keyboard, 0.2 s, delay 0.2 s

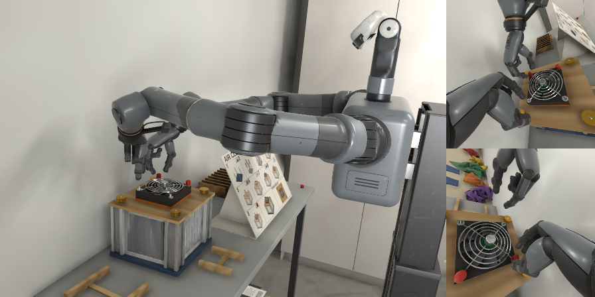R -172 454 1240, 0 100 0, -93 0 -36, 24, tips 17 27 123, 25 67 125, 6 67 125, -13 40 67. L -209 415 1103, 0 100 0, 13 0 -99, 19, tips 17 -21 124, 26 -71 126, 6 -44 75, -13 -41 66. Base. Camera 697, 2 29 96, 100 -6 0

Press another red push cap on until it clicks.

R> f7
